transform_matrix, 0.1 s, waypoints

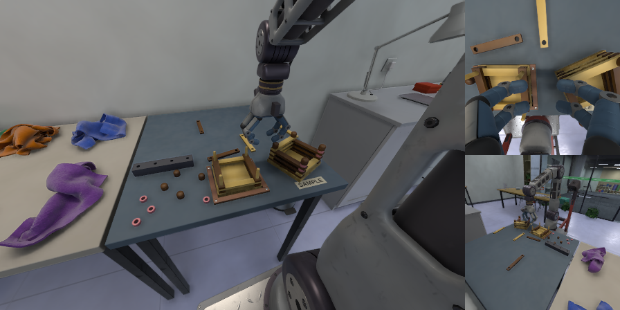R 686 -71 103, 0 0 -100, -8 -100 0, 41, tips 18 -29 131, 18 28 130, -18 28 130, -18 -28 131. Base. Head -20 39. Camera 330 161 376, 73 -27 -63, -34 -94 0
matrix: 0.997 -0.080 -0.002 0.686 -0.080 -0.997 0.002 -0.071 -0.002 -0.002 -1.000 0.103; gripper: 0.041; thumb: 0.018 -0.029 0.131; index: 0.018 0.028 0.130; middle: -0.018 0.028 0.130; ring: -0.018 -0.028 0.131
base: 0.000 0.000 0.000
head: -0.350 0.679

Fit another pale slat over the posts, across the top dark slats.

matrix: 0.991 -0.132 0.001 0.703 -0.132 -0.991 0.004 -0.097 0.001 -0.004 -1.000 0.099; thumb: 0.018 -0.028 0.131; index: 0.018 0.029 0.130
head: -0.338 0.686
